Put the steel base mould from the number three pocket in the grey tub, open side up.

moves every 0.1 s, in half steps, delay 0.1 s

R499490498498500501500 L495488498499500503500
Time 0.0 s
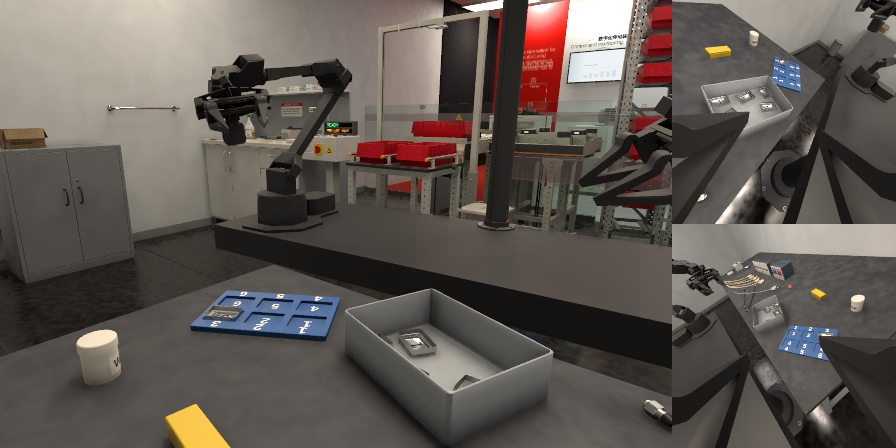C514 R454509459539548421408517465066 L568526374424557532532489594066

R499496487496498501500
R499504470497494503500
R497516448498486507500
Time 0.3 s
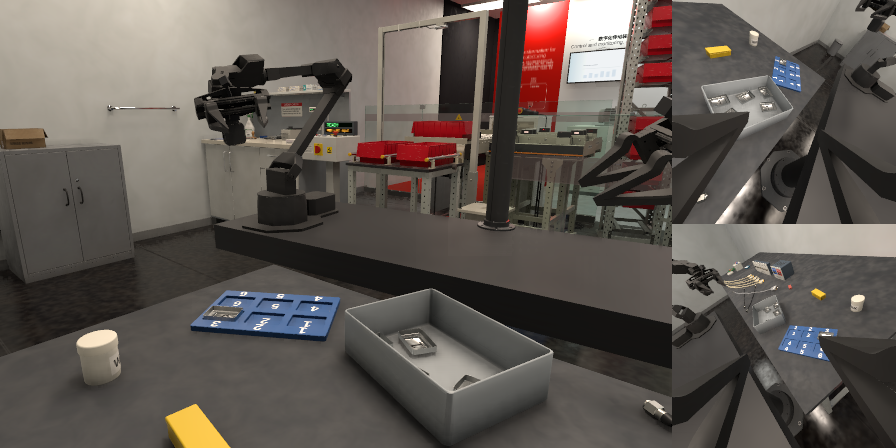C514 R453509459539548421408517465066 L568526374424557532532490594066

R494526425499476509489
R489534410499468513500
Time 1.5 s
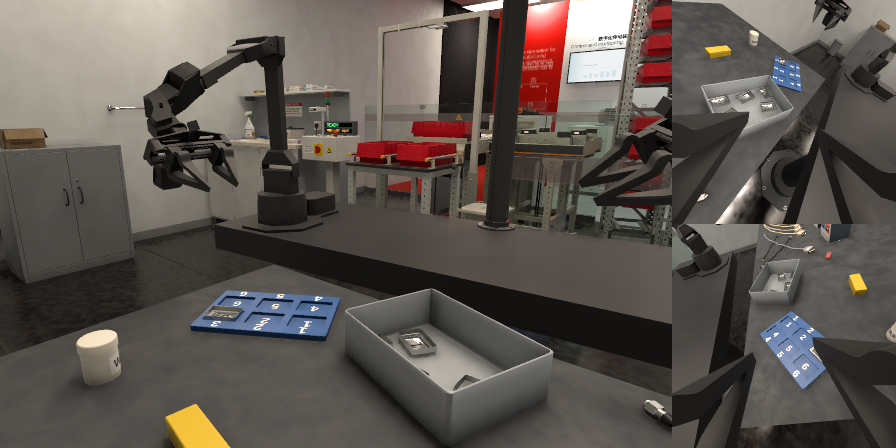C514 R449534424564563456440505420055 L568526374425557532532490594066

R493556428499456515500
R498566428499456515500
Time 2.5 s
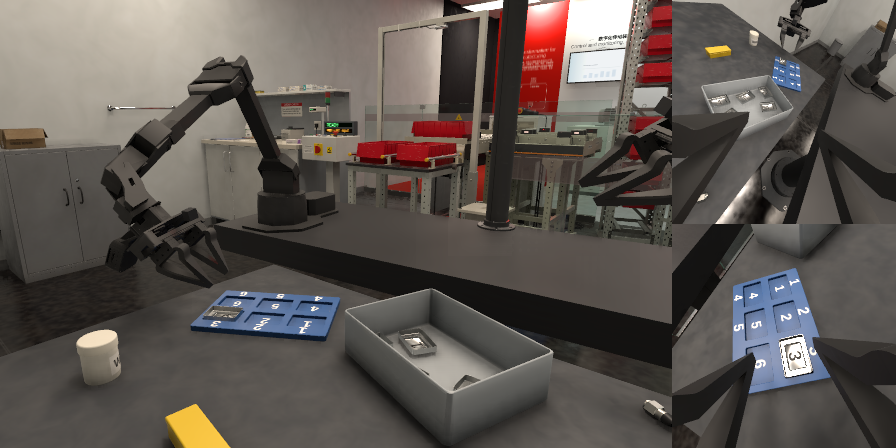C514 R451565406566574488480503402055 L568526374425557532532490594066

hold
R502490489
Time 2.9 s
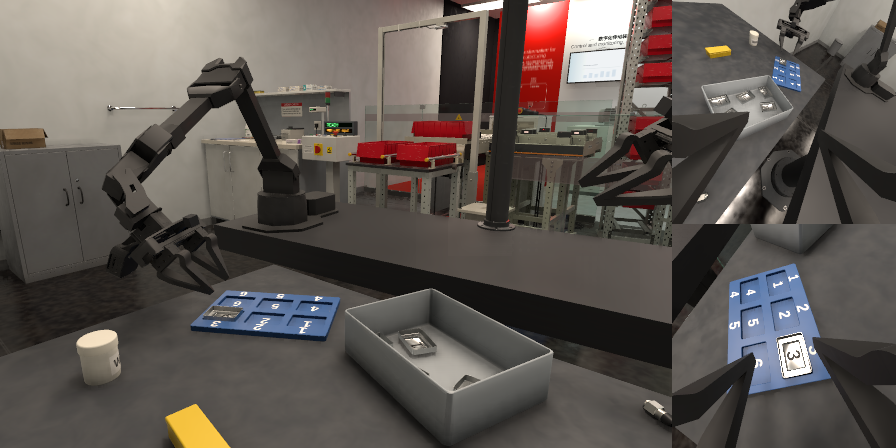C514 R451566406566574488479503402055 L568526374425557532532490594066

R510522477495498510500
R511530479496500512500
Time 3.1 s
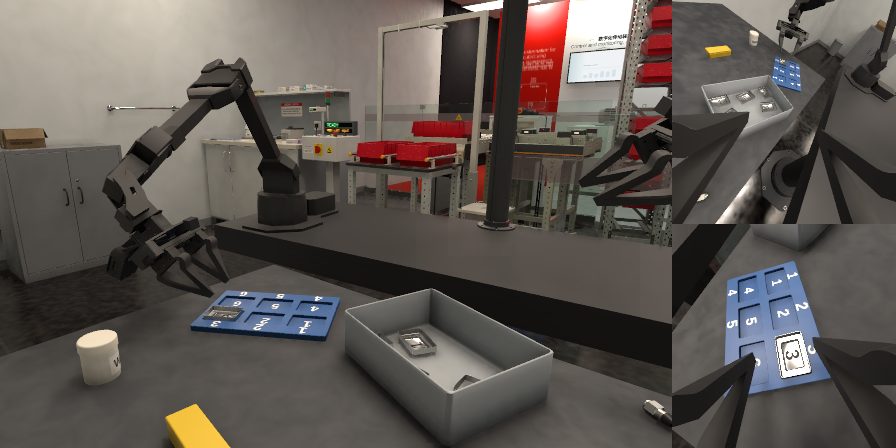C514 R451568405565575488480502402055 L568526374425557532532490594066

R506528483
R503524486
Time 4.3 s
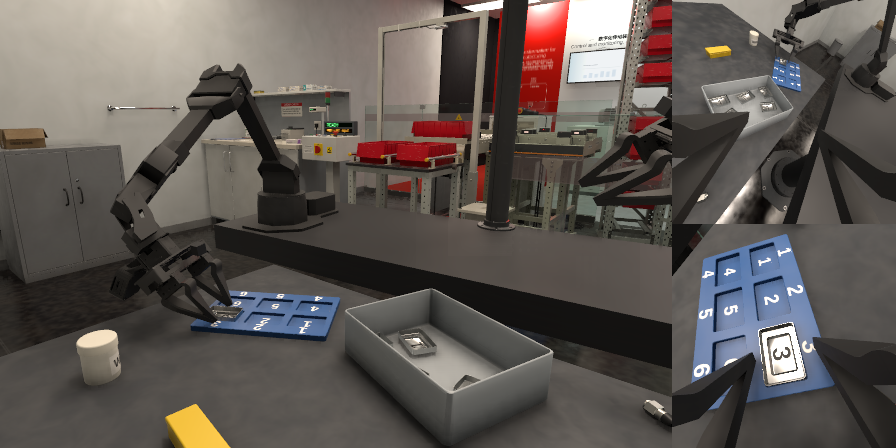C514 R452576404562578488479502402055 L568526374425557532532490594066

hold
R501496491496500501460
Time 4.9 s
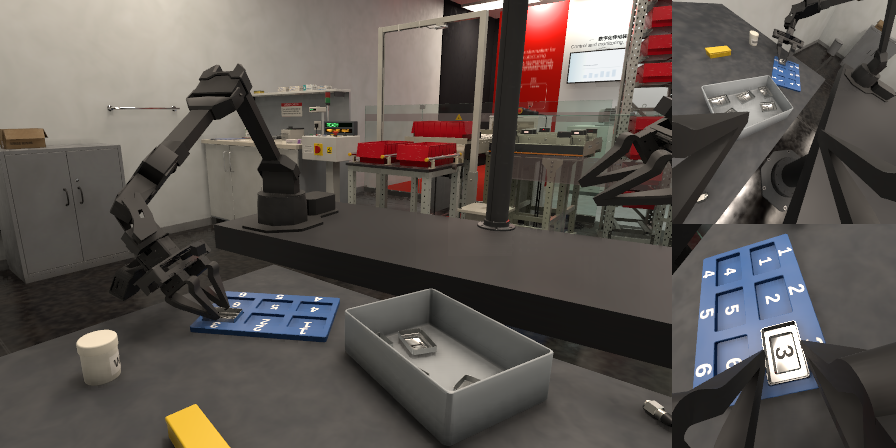C514 R452576403562578488479501402034 L568526374425557532532490594066

R511450483493500505500
R524420480497504503500
R547392473500512504500
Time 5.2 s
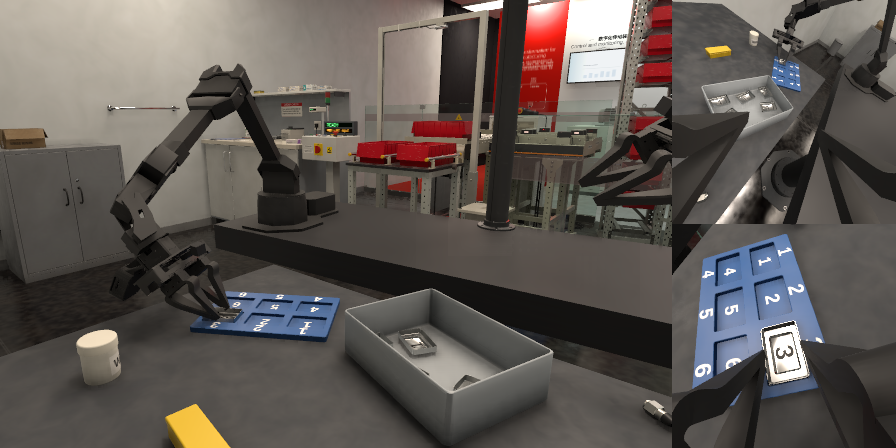C514 R452576403561578488479502402034 L568526374425557532532490594066

R572374459496520506500
R595378446494528507500
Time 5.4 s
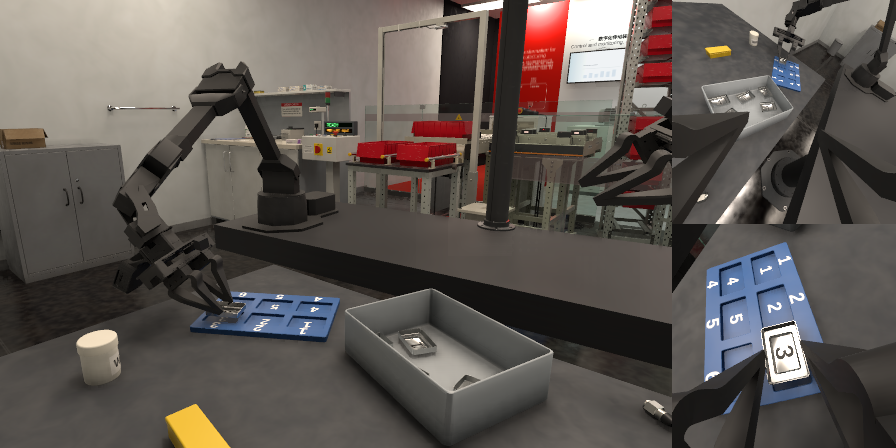C514 R457568402560579487473505404034 L568526374425557532532490594066

R613392439492534507500
R625410441495538508500
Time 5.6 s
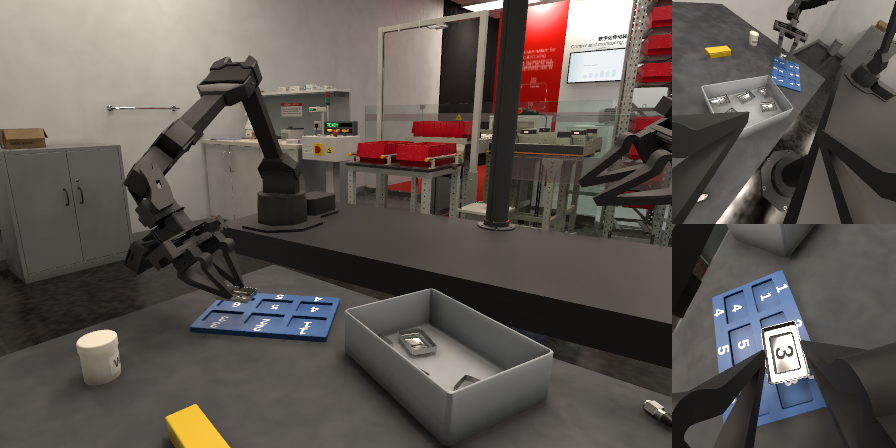C514 R462563398558580483466505406034 L568526374425557532532490594066

R629420445495542508500
R628430448493544509500
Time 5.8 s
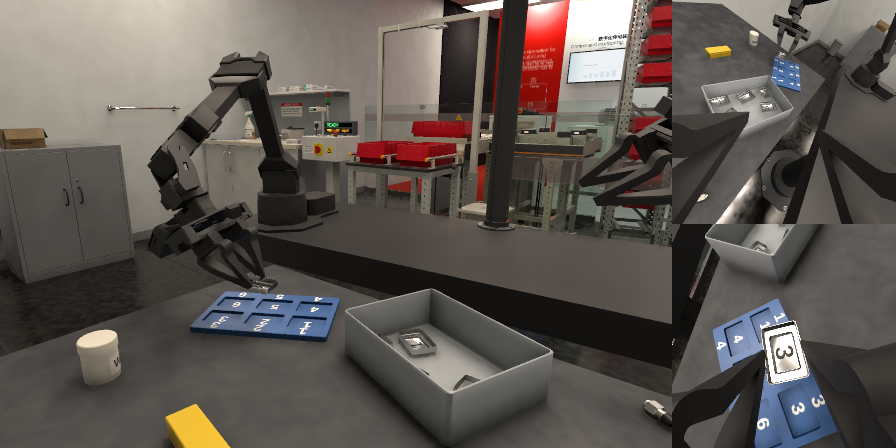C514 R474558393553582477452506412034 L568526374425557532532490594066

R623436448493544509500
R623444448492544507500
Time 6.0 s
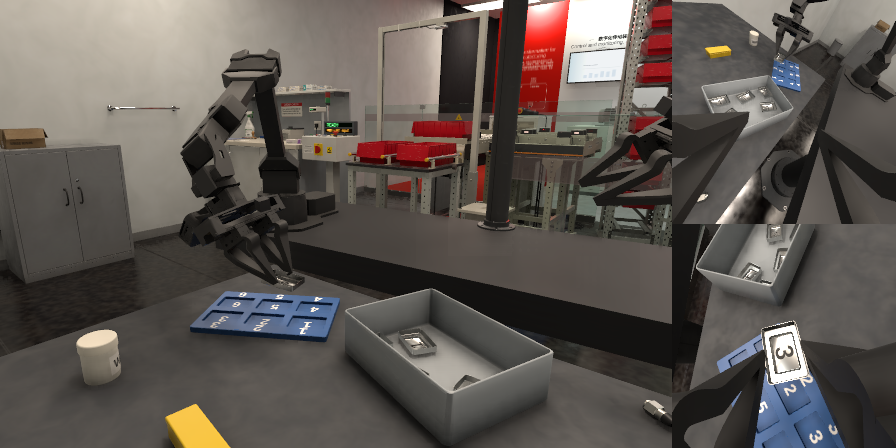C514 R484556390547584471441506419034 L568526374425557532532490594066

R625444445492542507500
R628450437490542508500
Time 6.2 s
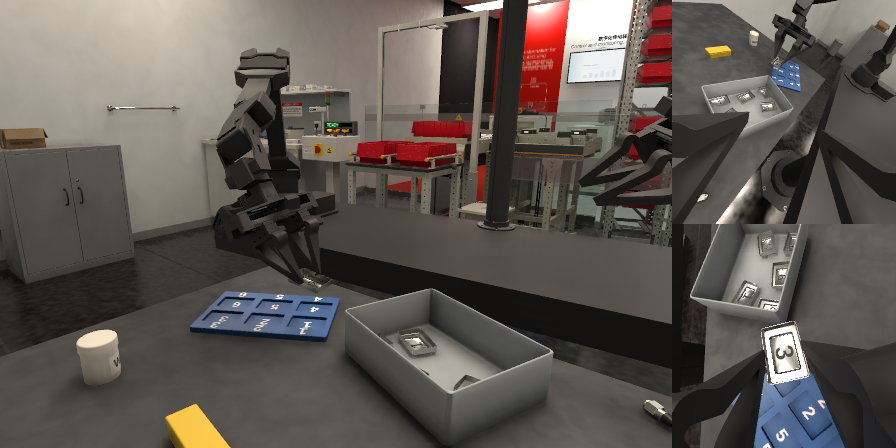C514 R491555388543585468433506426034 L568526374424557532532490594066

R632468431492540507500
R630490432494536507500
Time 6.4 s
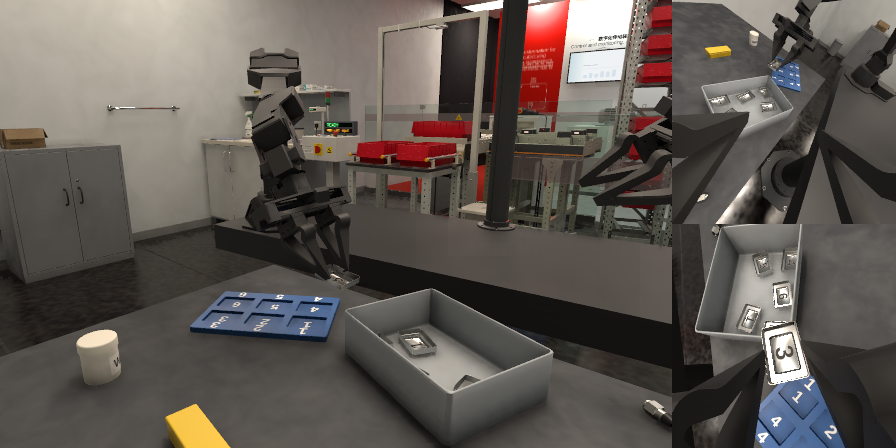C514 R501553384536585463424504435034 L568526374424557532532490594066

R626500438493530505500
R608504447493520505500
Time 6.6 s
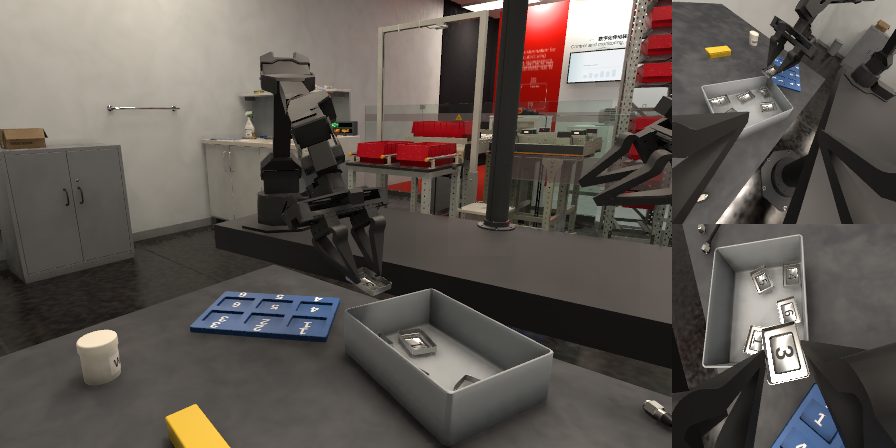C514 R511554379531586460417503444034 L568526374424557532532490594066

R583506459493512503500
R554500468
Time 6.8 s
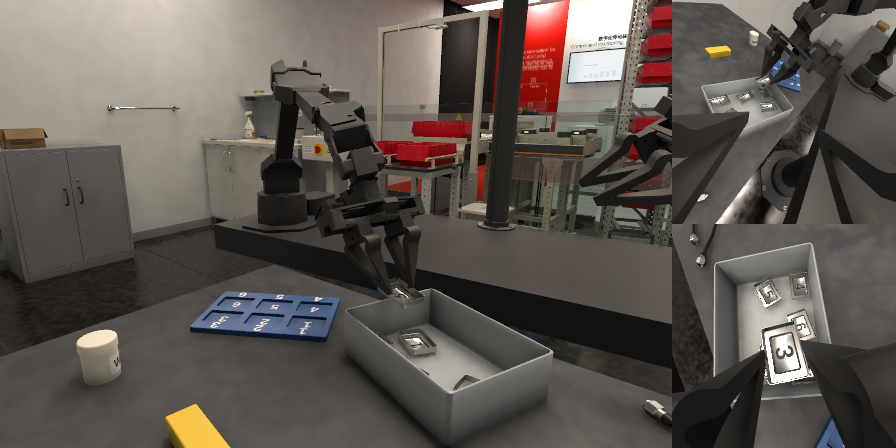C514 R520557376527587458414502449034 L568526374424557532532490594066

R528490478
hold
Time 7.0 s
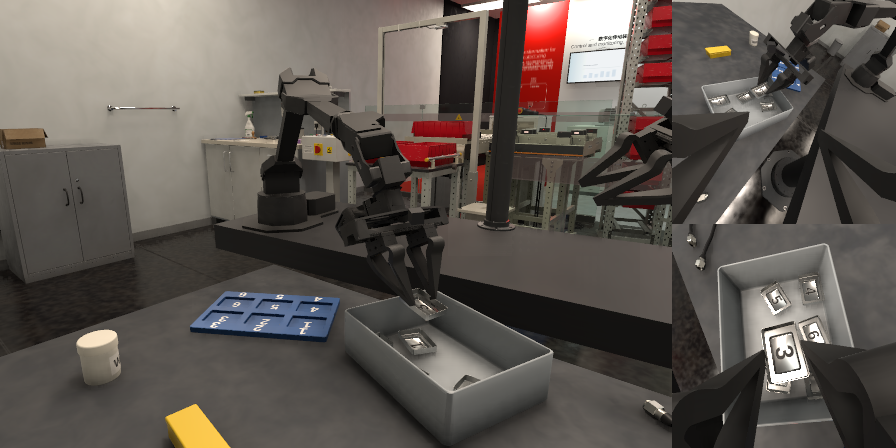C514 R524559374526587457414501450034 L568526374424557532532490594066

hold
hold
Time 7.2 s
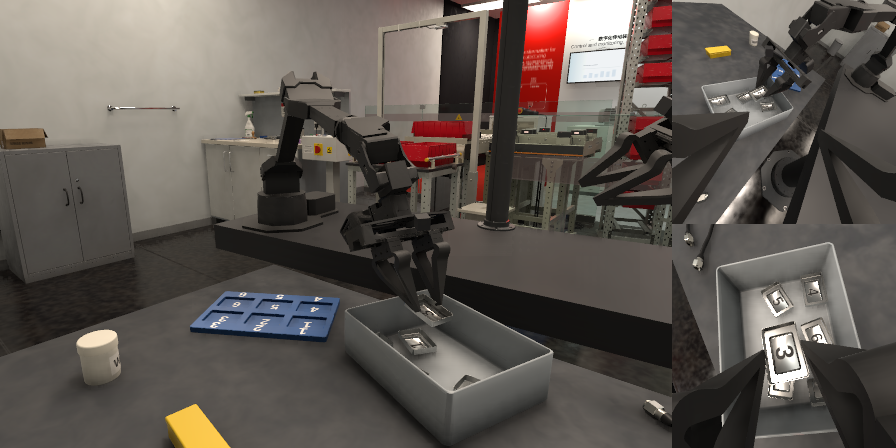C514 R524560374525587457414500450034 L568526374424557532532490594066

R514480482494498496500
R521492472494496496500
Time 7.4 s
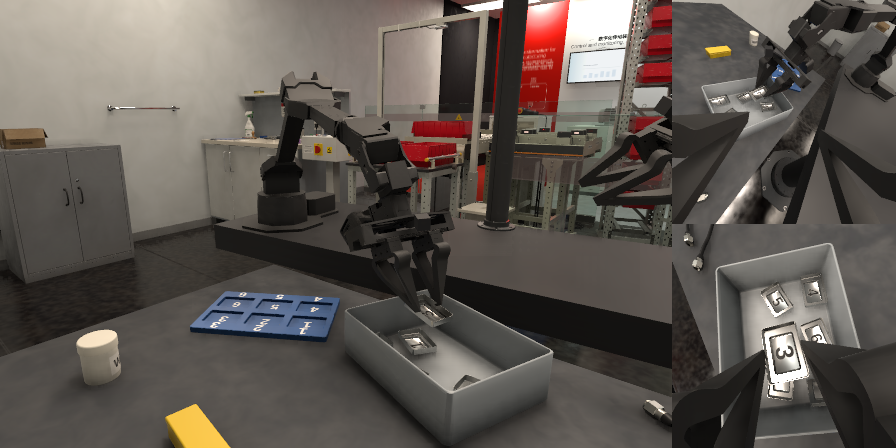C514 R524560373525587457414500450034 L568526374424557532532490594066

R527510464492492495500
R528522461491488493500
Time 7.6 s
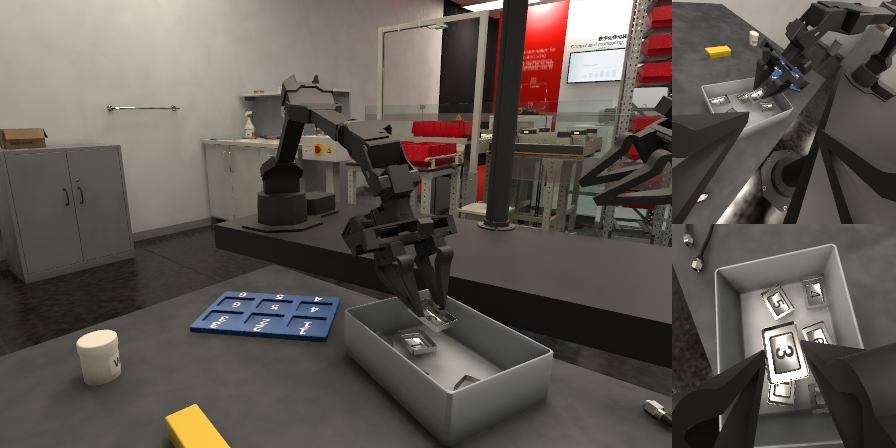C514 R526562372526586457414501449034 L568526374424557532532490594066

R524530467489488494500
R518530474
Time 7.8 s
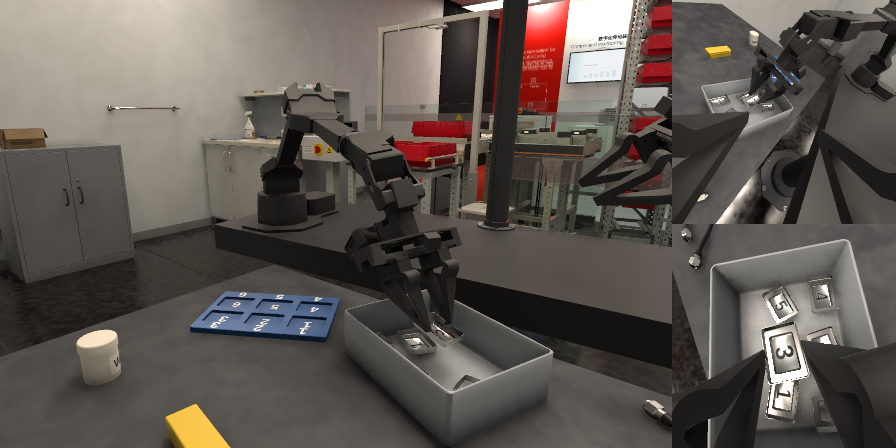C514 R528568370529586458417501445034 L568526374424557532532490594066

R509522479
R504514483
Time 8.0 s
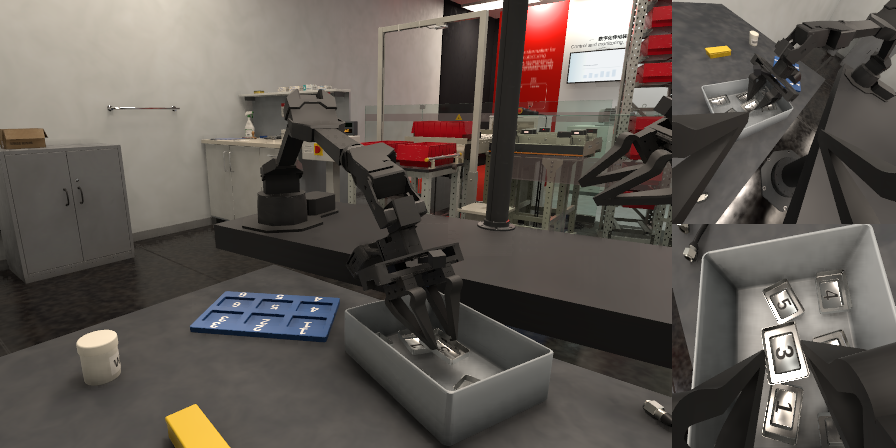C514 R528572369530585457417501444034 L568526374424557532532490594066

R502504484
R501502487
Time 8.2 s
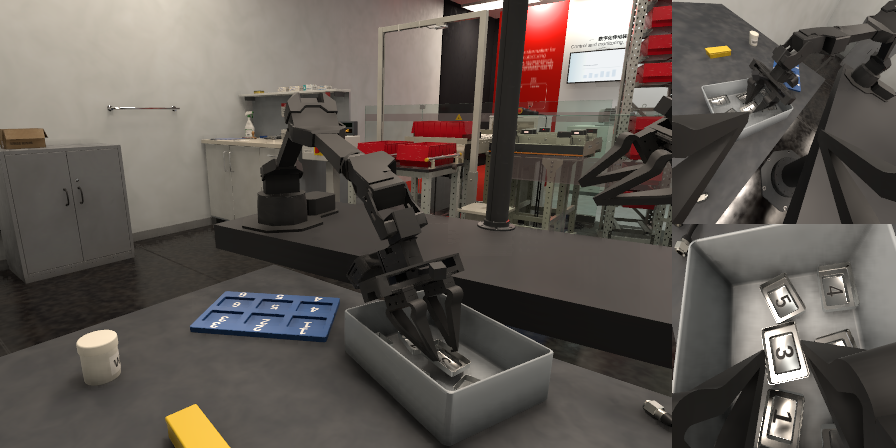C514 R529574368530585457417501444034 L568526374424557532532490594066

R500496489
hold
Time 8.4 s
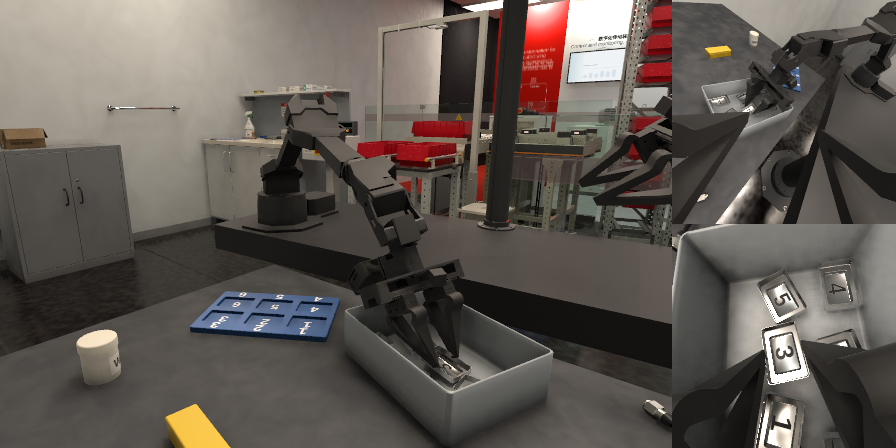C514 R529575368531585456417501444034 L568526374424557532532490594066

hold
hold
R497486493497500499510
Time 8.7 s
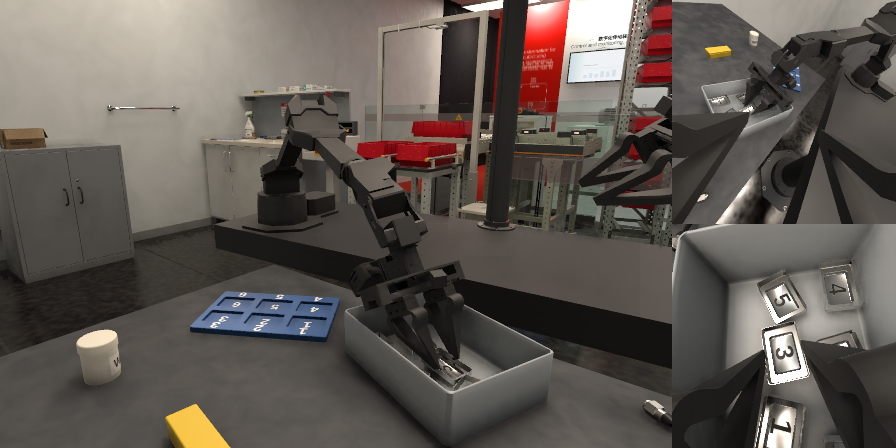C514 R529575368531584456417501444034 L568526374424557532532490594066

R498486494497500499508
hold
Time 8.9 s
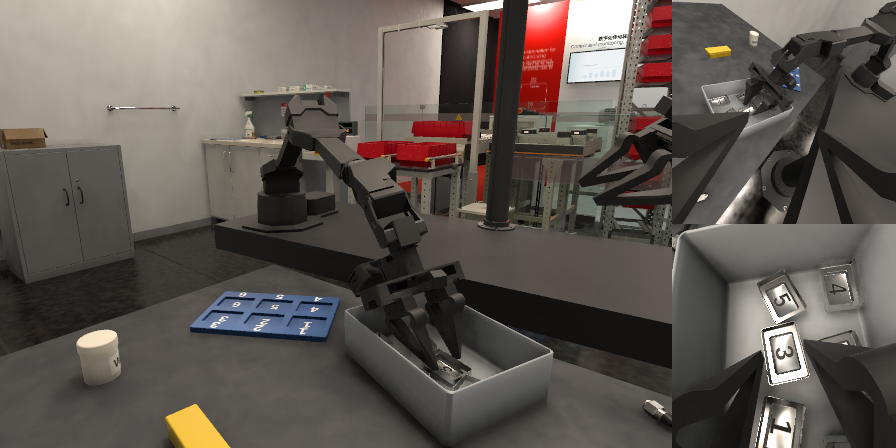C514 R529576368530585457417501444044 L568526374424557532532490594066

R499480492
R500462489495500498500
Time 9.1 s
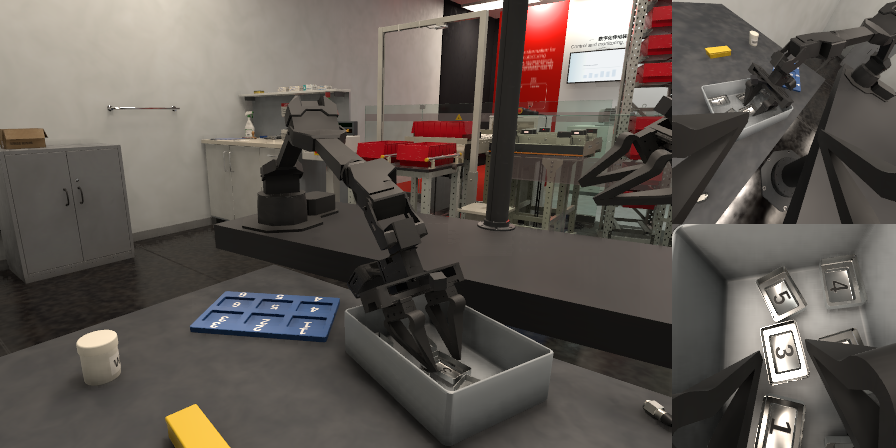C514 R529576368530585457417501444042 L568526374424557532532490594066

R500432483490500495500
R499402486
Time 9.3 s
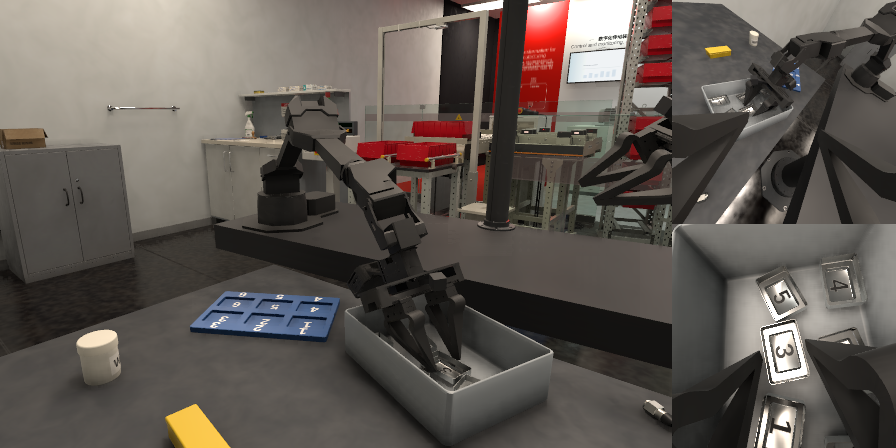C514 R529576369530585457417501444042 L568526374424557532532490594066

R495374493490500495500
R489344504490500495524
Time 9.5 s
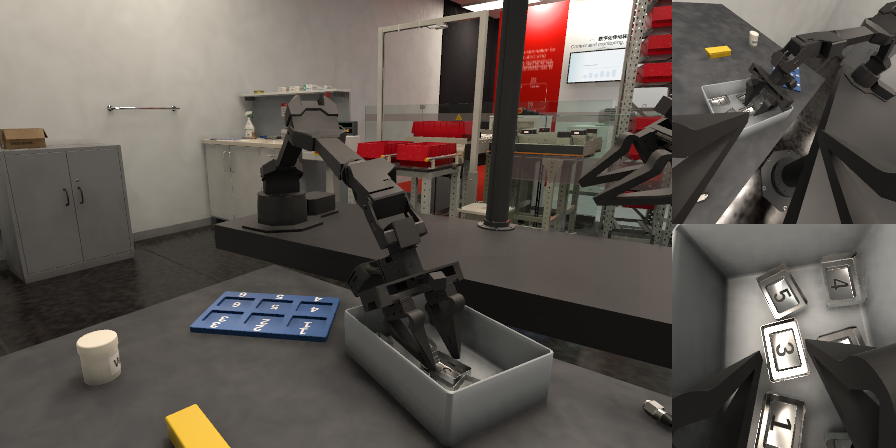C514 R529573369531585458417502444042 L568526374424557532532490594066

R479330517490502497500
R471334531
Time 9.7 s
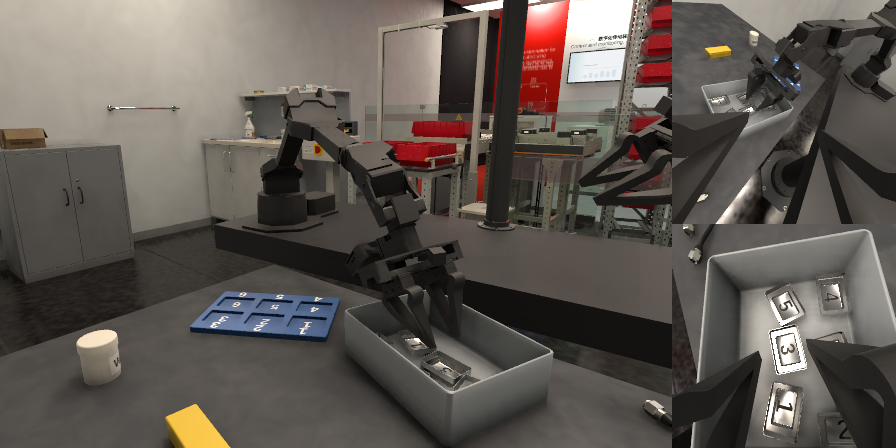C514 R527562371531585457418501443066 L568526374424557532532490594066

R462340541
R461354543492502497500
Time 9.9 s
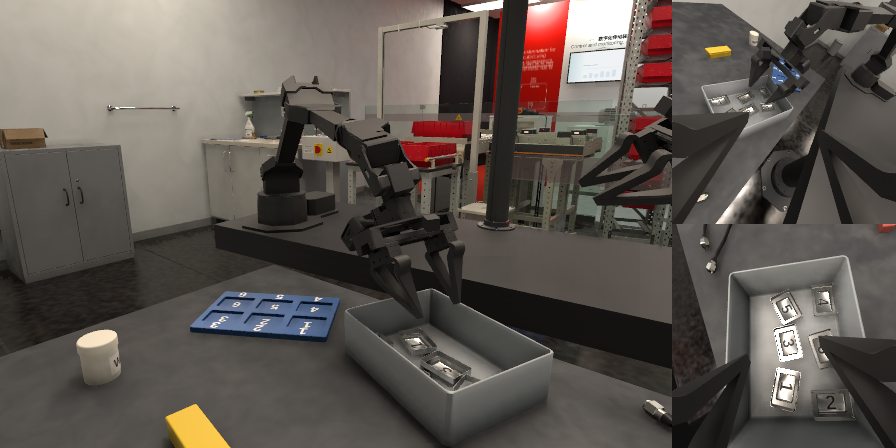C514 R526555374530585457417501444066 L568526374424557532532490594066

R463376538
R472402526
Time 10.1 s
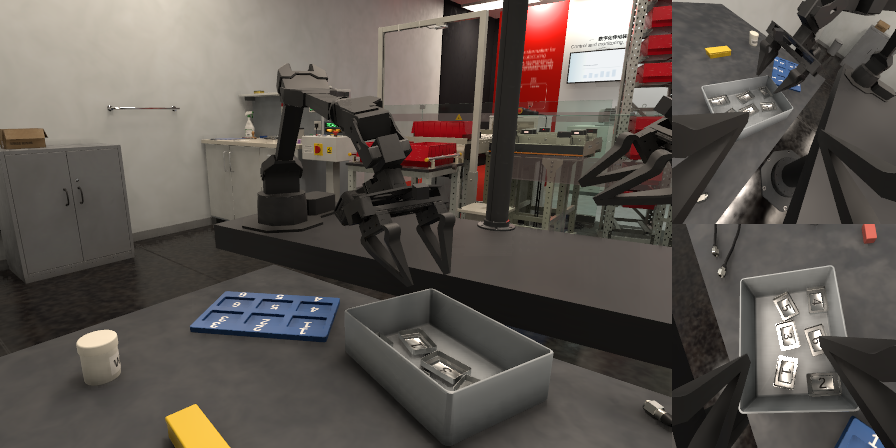C514 R522547378530585457417501444066 L568526374424557532532490594066

hold
R491442504
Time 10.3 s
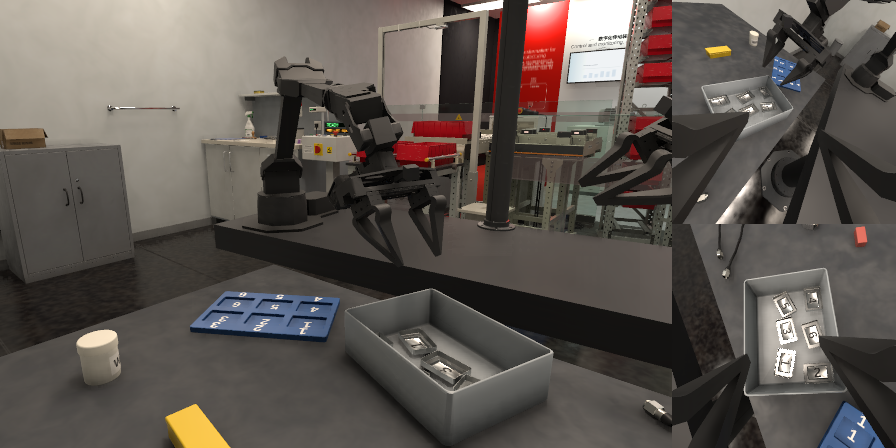C514 R521545379530585457417501444066 L568526374424557532532490594066

hold
hold
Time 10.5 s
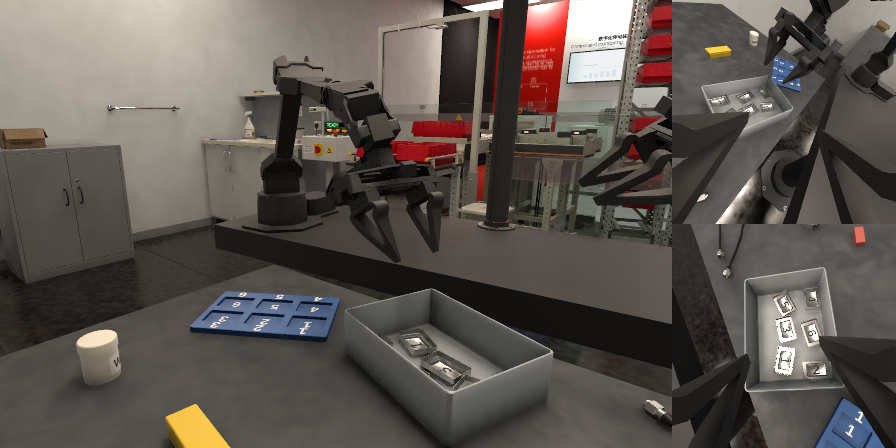C514 R521545380530585457417501444066 L568526374424557532532490594066

hold
hold
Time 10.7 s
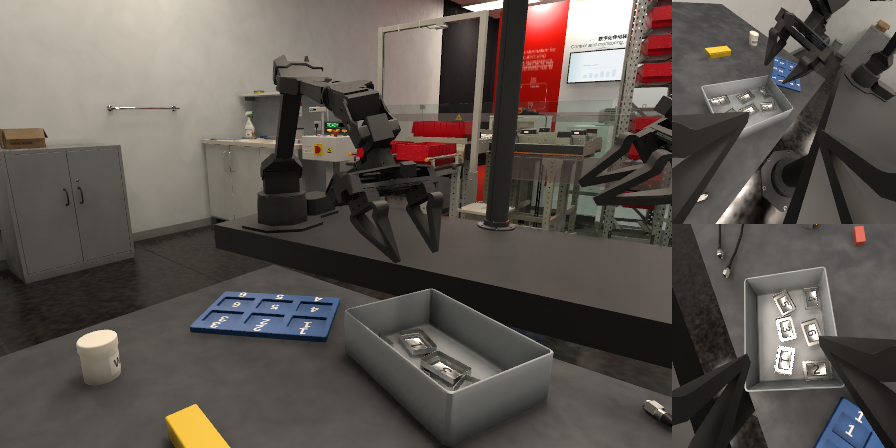C514 R521545380530585458417501444066 L568526374424557532532490594066

hold
hold
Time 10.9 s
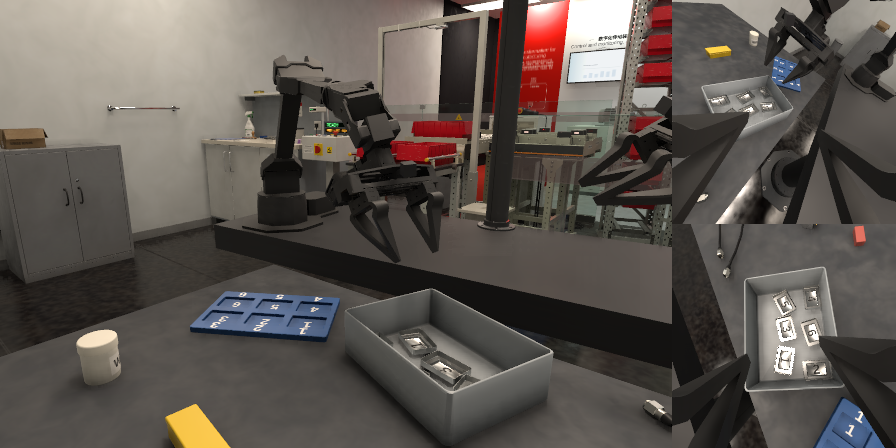C514 R521545380530585458417501444066 L568526374424557532532490594066

hold
hold
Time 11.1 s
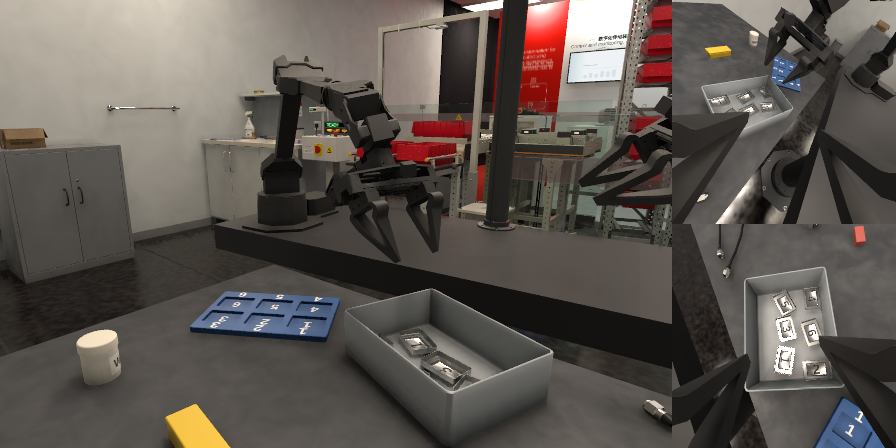C514 R521545380530585458417501444066 L568526374424557532532490594066

done
